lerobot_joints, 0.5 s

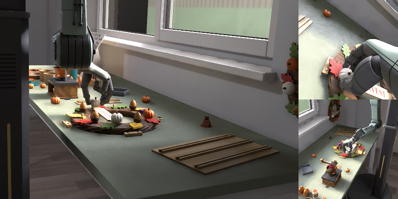R joints -79 -26 124 -37 -96 85, 240 191 57, 0 0 -100, 98 -18 0, 29, tips 19 29 149, 31 76 150, 8 77 150, -14 52 67. Torso joints 703. Base. Camera -261 -1231 380, 45 87 -20, 89 -45 5
{"j1.pos": -79.4, "j2.pos": -26.1, "j3.pos": 124.4, "j4.pos": -37.2, "j5.pos": -96.4, "j6.pos": 85.0, "grip.pos": 25, "thumb_x.pos": 18.8, "thumb_y.pos": 28.7, "thumb_z.pos": 148.5, "index_x.pos": 31.4, "index_y.pos": 76.4, "index_z.pos": 150.1, "middle_x.pos": 7.5, "middle_y.pos": 77.4, "middle_z.pos": 149.6, "ring_x.pos": -13.5, "ring_y.pos": 52.2, "ring_z.pos": 66.6, "t1.pos": 703.2, "forward.pos": 0.0, "left.pos": 0.0, "turn_left.pos": 0.0}

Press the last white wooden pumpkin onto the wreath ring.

{"j1.pos": -79.5, "j2.pos": -26.1, "j3.pos": 125.1, "j4.pos": -37.2, "j5.pos": -97.2, "j6.pos": 84.4, "grip.pos": 14, "thumb_x.pos": 19.2, "thumb_y.pos": 36.0, "thumb_z.pos": 147.8, "index_x.pos": 30.5, "index_y.pos": 72.0, "index_z.pos": 149.5, "middle_x.pos": 7.7, "middle_y.pos": 75.1, "middle_z.pos": 149.0, "ring_x.pos": -13.5, "ring_y.pos": 51.4, "ring_z.pos": 68.5, "t1.pos": 703.9, "forward.pos": 0.2, "left.pos": 0.0, "turn_left.pos": 0.0}
